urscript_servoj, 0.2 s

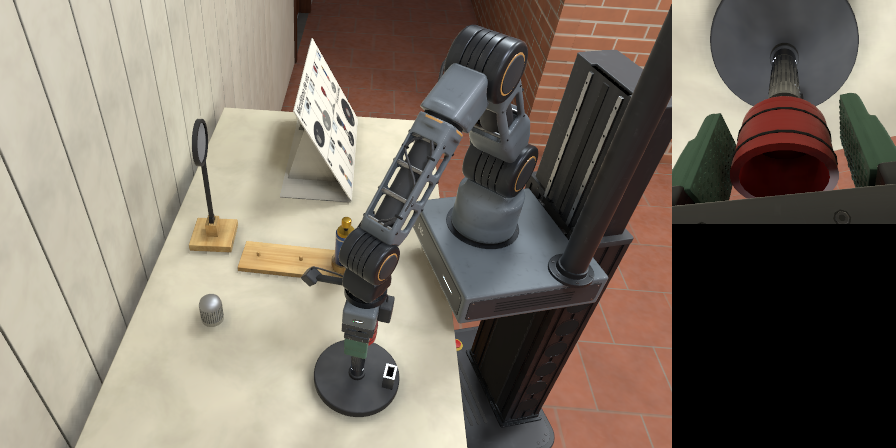R joints -36 26 113 0 41 63, 399 246 970, 0 0 -100, -45 -89 0, 71. Torso joints 556. Base. Camera 596 815 1753, -18 -73 -66, -98 21 4
servoj([-0.6273, 0.4493, 1.9682, 0.0003, 0.7221, 1.0965])
rq_move(63)
set_torso([0.556])
set_base([0.000, 0.000, 0.0000])

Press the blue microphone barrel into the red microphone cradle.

servoj([-0.6275, 0.4496, 1.9680, -0.0002, 0.7223, 1.1020])
rq_move(61)
set_base([0.000, 0.000, 0.0001])
